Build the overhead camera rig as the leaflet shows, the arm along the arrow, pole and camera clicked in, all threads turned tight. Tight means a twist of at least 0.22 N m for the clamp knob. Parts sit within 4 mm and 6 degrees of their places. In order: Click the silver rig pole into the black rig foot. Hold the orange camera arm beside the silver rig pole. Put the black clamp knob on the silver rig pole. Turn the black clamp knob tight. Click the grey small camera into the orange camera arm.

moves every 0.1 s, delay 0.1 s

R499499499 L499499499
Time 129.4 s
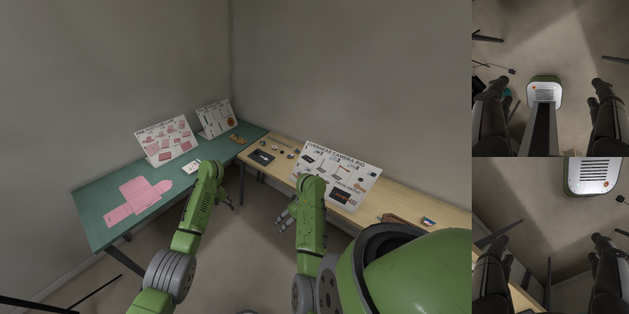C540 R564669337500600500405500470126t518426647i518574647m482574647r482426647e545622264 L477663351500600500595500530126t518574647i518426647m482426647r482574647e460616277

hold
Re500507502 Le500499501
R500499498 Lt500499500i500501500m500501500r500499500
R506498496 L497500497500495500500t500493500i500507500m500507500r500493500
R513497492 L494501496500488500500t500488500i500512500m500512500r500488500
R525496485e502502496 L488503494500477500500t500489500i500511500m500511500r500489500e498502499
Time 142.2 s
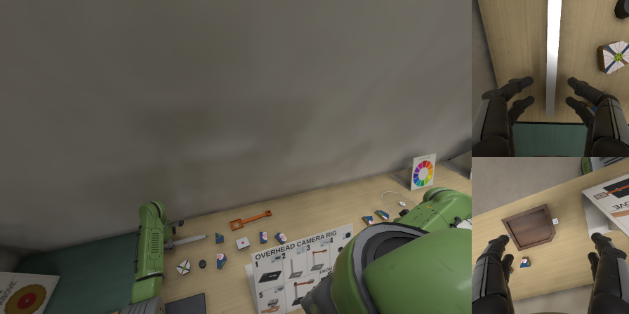C540 R653661314500600500400500505126t518426647i518574647m482574647r482426647e586612278 L420701331500600499525499403050t518532647i518467647m482467647r482533647e439645257

L502522499t500495500i500505500m500505500r500495500
L501514499i500505500m500505500r500495500
L500506498t500491497i500512497m500512497r500488497
Lt500499500i500502500m500502500r500498500
hold
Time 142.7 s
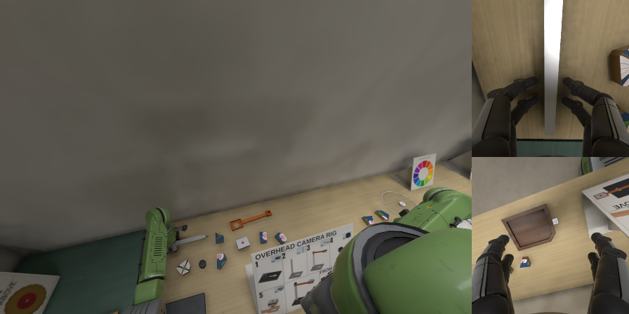C540 R653661314500600500400500505126t518426647i518574647m482574647r482426647e586612278 L421710331500600500524500403031t518523645i518477645m482477645r482523645e440645256

hold
L500500499t500498501i500502501m500502501r500498501
L500501499t500495500i500504500m500504500r500496500
Lt500494500i500505500m500505500r500495500
Lt500494500i500505500m500505500r500495500
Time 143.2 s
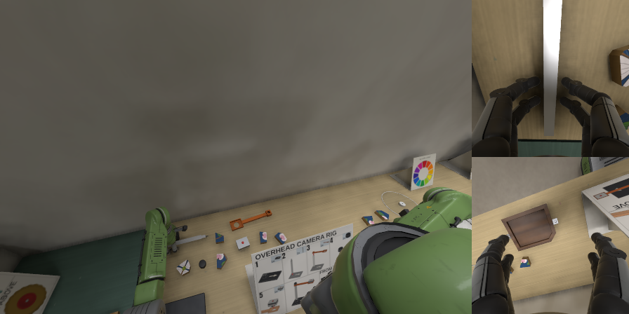C540 R653661314500600500400500505126t518426647i518574647m482574647r482426647e586612278 L422710331500600500524500403031t518523647i518476647m482476647r482524647e440646256

Lt500494500i500505500m500505500r500495500
Lt500494500i500505500m500505500r500495500
Lt500494500i500505500m500505500r500495500
Lt500499500i500505500m500505500r500495500
Lt500497499i500501500m500501500r500499500
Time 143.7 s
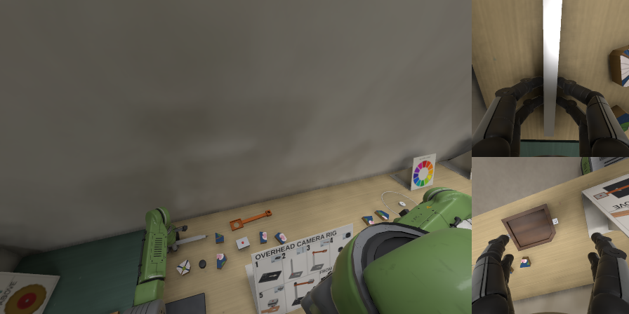C540 R653661315500600500400500505126t518426647i518574647m482574647r482426647e586612278 L421710331500600500524500403018t518516648i518483647m482483647r482516647e440646256

L499500499t500485493i500519492m500519492r500482492
Lt500472486i500535480m500535480r500465480
Lt500465478i500546467m500546467r500456468
Li500545468m500545468r500457470
R499494498e500495500 L500494499e500494501
R500485498e500486500 L500485499t500468480e500486501
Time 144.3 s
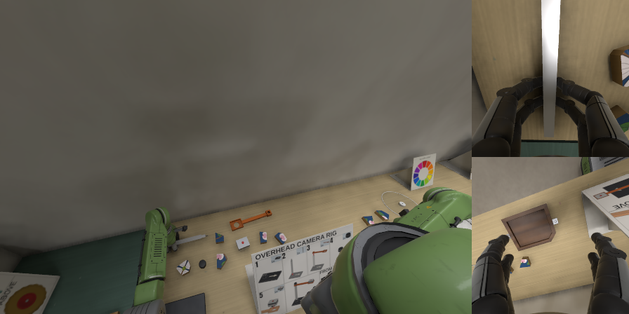C540 R653661314500600500400500505126t518426647i518574647m482574647r482426647e586611278 L421710331500600500524500403013t518513646i518484646m482484646r482514645e440645255

R500478499e501479501 L499478499e500480501
R499476499e501478501 L499476499e500479501
R499478498e500480501 L499478499e500479501
R499484498e500484500 L500484499e500482501
Le500490501
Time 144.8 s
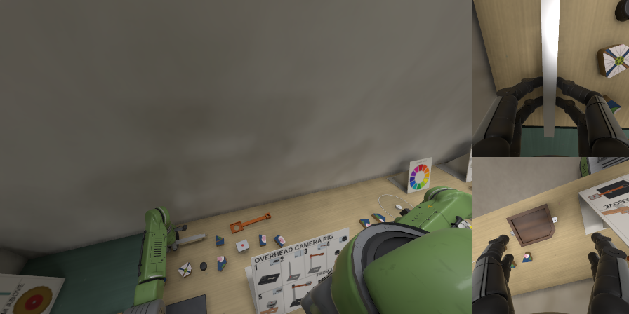C540 R653660314500600500400500505126t518426647i518574647m482574647r482426647e586611278 L421709331500600500524500403013t519513646i518484646m482485646r482514645e440646256

hold
hold
L499498499
hold
R499498500t500503500i500497500m500497500r500503500 L499497498
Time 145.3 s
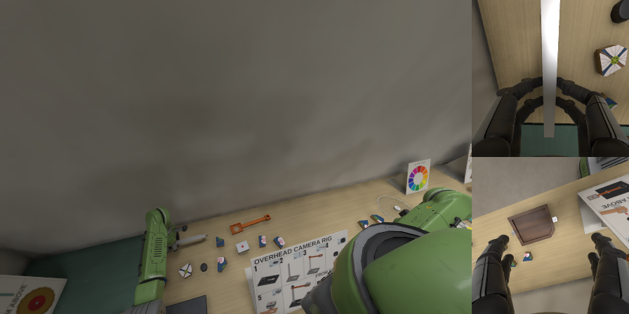C540 R653661314500600500400500505126t518426647i518574647m482574647r482426647e586612278 L421710331500600500524500403013t519513646i518484646m482485646r482514645e440646255

R498498507500498500500t500509500i500491500m500491500r500509500 L500489498500502501500
R496498516500495500500t500512500i500488500m500488500r500512500 L501478498499506504500
R493499528500491500500t500510500i500489500m500489500r500511500 L503465498498512510500
R489498538500488500500t500507500i500489500m500489500r500511500 L504456498497517515500
R484499542501486500500t500506500i500489500m500489500r500511500 L506455499495521518500
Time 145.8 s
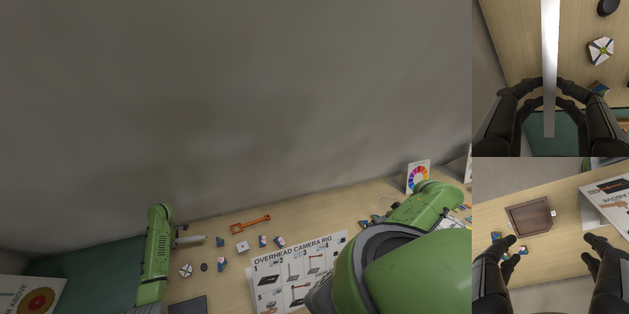C540 R650660326500600499400500493102t518440647i518559647m482559647r482441647e587610284 L422696330486599499508500400013t519513646i518484646m482485646r482514645e443646255

R479500543501484500500t500505500i500489500m500489500r500511500 L508460499494524521500
R474501541501484500500t500506500i500489500m500489500r500511500 L508466498493525522500
R471502538501484499500t500507500i500489500m500489500r500511500 L508472498492525522500
R467504535501483499500t500508500i500489500m500489500r500511500 L508477499491525522500
R464506532501483500500t500509500i500490500m500490500r500510500 L509482499490524522500
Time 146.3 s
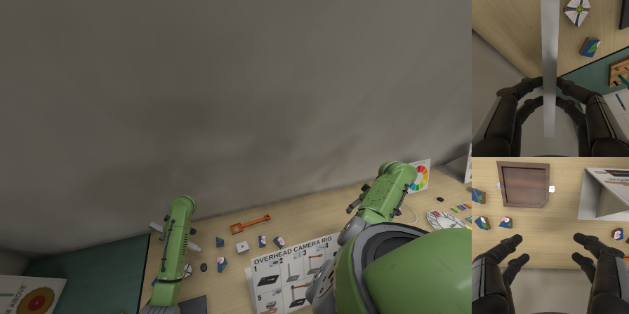C540 R638662347500600500406500466078t518449647i518543647m482543647r482457647e583609293 L425680330453588502469486406013t519513646i518484646m482485646r482514645e449645254

R462507529500483500500t500509500i500495500m500495500r500505500 L509486499489523522500
R460508526500484500500t500509500i500496500m500496500r500504500 L509488501488523522500
R458509522501484500500t500505500 L508492501487523522500
R456511519501483500500t500508499i500484497m500484497r500516497 L508493501487523522500
R455512516501483500500t500502500i500499500m500499500r500501500 L507495500486522522500
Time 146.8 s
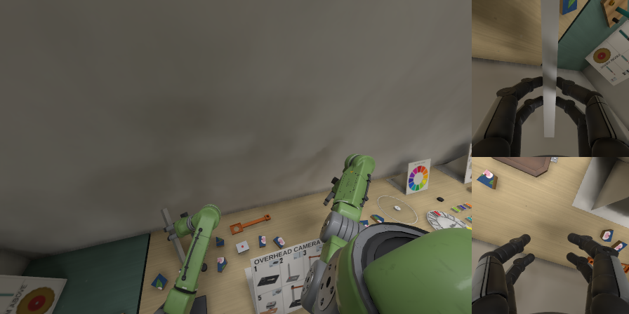C540 R615668363501600500423500436054t518462647i518532647m482532647r482468647e572613299 L430673331422561515446446436013t519513646i518484646m482485646r482514645e455646248

R455512513500484501500t500508498i500493498m500493498r500508498 L507497501486522522500
R454513511500484501500t500501500i500507501m500507501r500493501 L506498502485521522500
R454513510501484500500 L506499502485520522500
R454515508500484500500t500497501 L506501502484520522500
R454516505500484501500 L505501503484520523500
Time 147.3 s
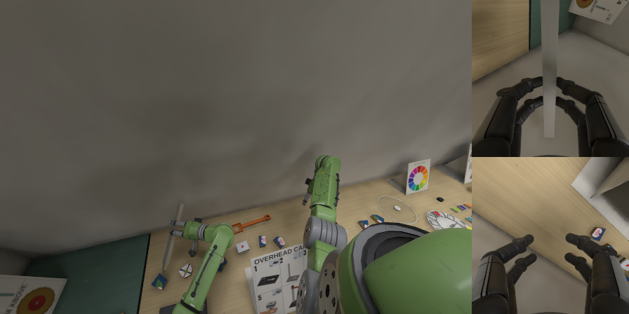C540 R590675370501600500446500416052t518466647i518534647m482534647r482466647e560618299 L433671333412532535458412477013t519513646i518484646m482485646r482514645e456648241

R454517503500484501500e481508496 L504501503484519524500t500469481i500546468r500459472
R454517502501484500500e481507495 L504502503484518523500
R454517501501484500500 L503503504484517524500e493505485
R454519499500484501500 L502503504484517524500
R455520498500483501500 L502503505483517525500
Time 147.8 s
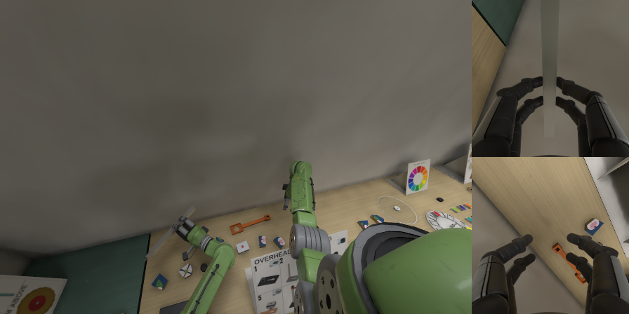C540 R566685372500600500474500404054t518465647i518534647m482534647r482465647e550623296 L436672337419508557500401514013t519513646i518484646m482485646r482514645e452650234

R456520498501482500500 L501502505484517525500
R457522497501482500500 L500503505484516525500
R458524495500481500500 L500503506484515525500
R459526494500479501500e486506497 L499503507484515526500
R462527493500479501500e488506497 L498502507485515527500
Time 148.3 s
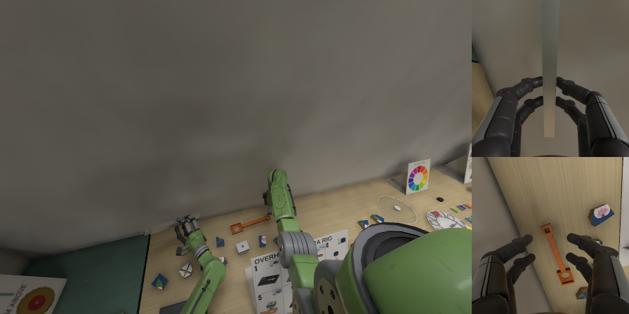C540 R543699370500600499509499400054t518465647i518535647m482535647r482465647e542628294 L437673342439494579552422535013t519513646i518484646m482485646r482514645e448651225

R469526494501480500500e490506498 L498502507485515527500
R478521494501483500500e493506498 L497502508485514527500
R488512496501490501500e496503499 L496501509485514527500
R496505498501496501500 L496501508486514527500e501501487
R499501499 L496500509487513526500e502502491
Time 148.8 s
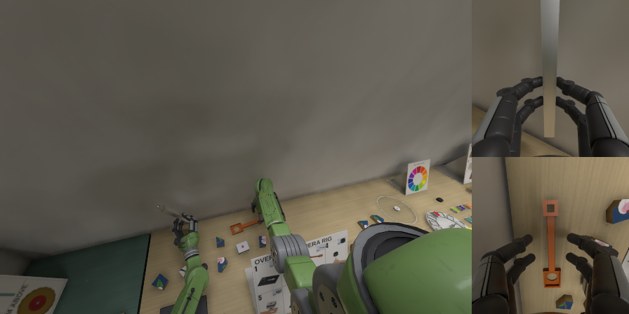C540 R533709369500600500534500406054t518465647i518535647m482535647r482465647e539631293 L437676347465494594590469531013t519513646i518484646m482485646r482514645e447651218

L495499508488512524500e503502494
L496497507492509517500
L497499503495505510500
L498499501498502505500
hold
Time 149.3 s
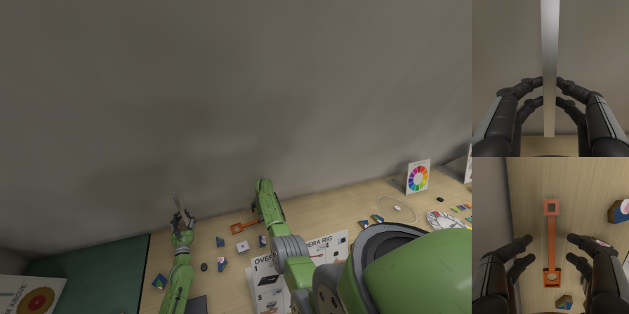C540 R533708369500600500534500406054t518465647i518535647m482535647r482465647e539631293 L436676351480500598598500520013t519513646i518484646m482485646r482514645e448651216

hold
L500498499
Li500546467
hold
R500498498
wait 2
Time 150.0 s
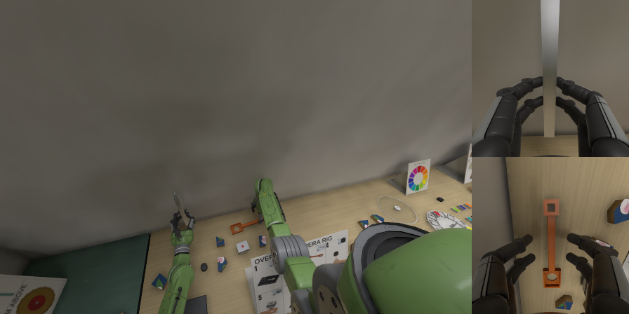C540 R533708368500600500534500406054t518465647i518535647m482535647r482465647e539631292 L436675351480500598598500520013t519513646i518484646m482485646r482514645e448651216

hold
Re500492503
Re499487504 Le500500500
Re499486504
Re499487504 Le500501501
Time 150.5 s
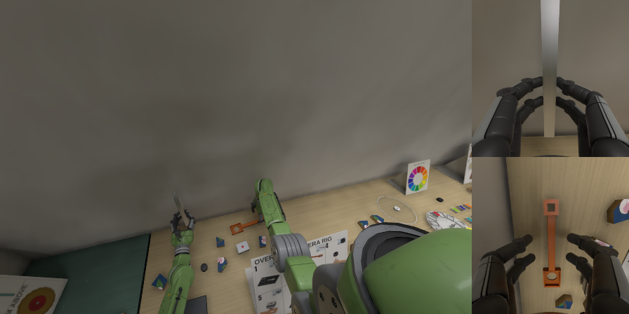C540 R533708368500600500534500406054t518465647i518535647m482535647r482465647e539628293 L436676351480500598598500520013t519513646i518484646m482485646r482514645e448650216

Re499486505 Le500500501
hold
hold
hold
R500500498t500501500i500499500m500499500r500501500
R500506498t500505500i500495500m500495500r500505500
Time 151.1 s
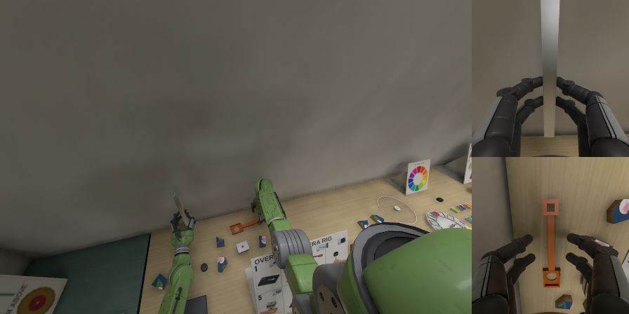C540 R533708368500600500534500406054t518465647i518534647m482534647r482465647e539624294 L436676351480500598598500520013t519513646i518484646m482485646r482514645e448651216

R499515497500501500500
R499523497t500505500i500495500m500495500r500505500
R499527498t500505500i500495500m500495500r500505500
R500523498t500504499i500494499m500494499r500506499
R500515498500500501500t500515495i500478493m500478493r500521493
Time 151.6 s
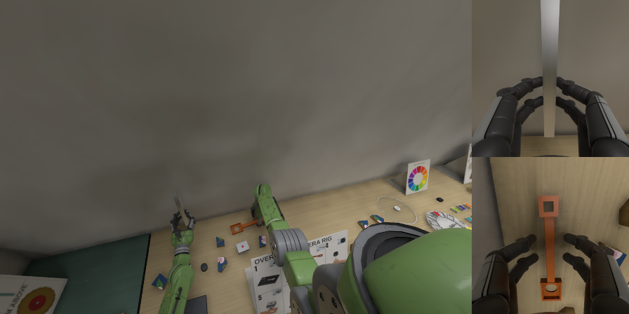C540 R532720367500600499533499406038t518473647i518527647m482527647r482473647e539627297 L436676351480500598598500520013t519513646i518484646m482485646r482514645e448651216

R500506499t500504499i500495499m500495499r500505499
Rt500512497i500484495m500484495r500516495
Rt500494503i500511504m500511504r500490504
Ri500510503m500510503r500490503
Rt500491502i500513503m500513503r500488503
